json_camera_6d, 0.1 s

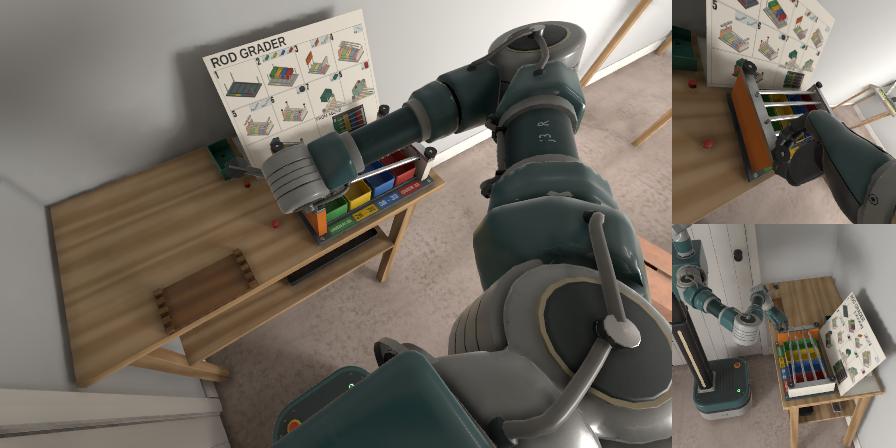R -40 -48 609, 0 51 86, 26 -83 49, 20, tips 14 28 124, 24 62 124, 6 64 125, -10 43 55, -22 41 51. Base. Head -32 59. Camera 627, 0 -52 -85
{"arm": {"position": [-0.040, -0.048, 0.609], "rotation": [-0.966, -0.222, 0.132, 0.258, -0.831, 0.493], "gripper": 0.020, "thumb": [0.014, 0.028, 0.124], "index": [0.024, 0.062, 0.124], "middle": [0.006, 0.064, 0.125], "ring": [-0.010, 0.043, 0.055], "little": [-0.022, 0.041, 0.051]}, "base": [0.000, 0.000, 0.000], "head": [-0.559, 1.022]}

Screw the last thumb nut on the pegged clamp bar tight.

{"arm": {"position": [-0.040, -0.049, 0.610], "rotation": [-0.988, -0.134, 0.080, 0.156, -0.844, 0.513], "gripper": 0.006, "thumb": [0.015, 0.035, 0.122], "index": [0.024, 0.060, 0.123], "middle": [0.006, 0.061, 0.124], "ring": [-0.011, 0.044, 0.055], "little": [-0.021, 0.041, 0.051]}, "base": [0.000, 0.000, 0.000], "head": [-0.559, 1.022]}
